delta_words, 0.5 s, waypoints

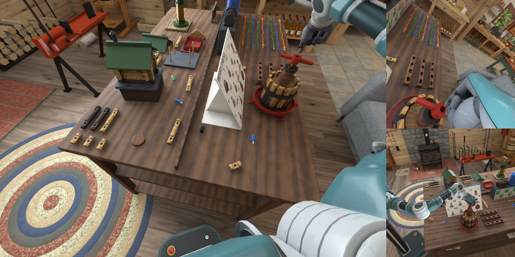R 412 330 600, 2 100 1, 64 -2 77, 0, tips 22 44 82, 17 48 125, 6 44 75, -10 40 67, -23 38 61. Base. Camera 631, 0 82 58, 100 0 0

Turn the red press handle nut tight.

R right 41 down 30 away 6 tipaway 0t499499499i500499500m500500500r500500500l500500500 B500500500
